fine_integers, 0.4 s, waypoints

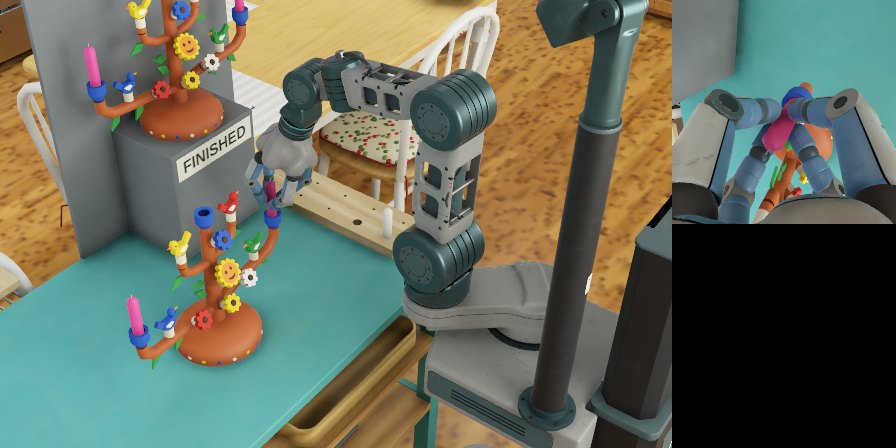R 537 114 1042, 31 9 -95, -81 54 -22, 16, tips 0 -17 158, 18 0 157, 0 18 158, -17 0 158. Base. Camera -417 1143 2072, 49 -62 -62, -79 -61 -1
53743,11416,104188,-13713,24654,-1083,1598,0,-1736,15754,1790,0,15735,0,1762,15809,-1736,0,15764,0,0,0

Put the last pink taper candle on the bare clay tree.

53751,11432,103985,-13718,24678,-1060,4174,0,-3047,15745,3012,0,15729,0,3171,15753,-3084,0,15766,1,9,-2
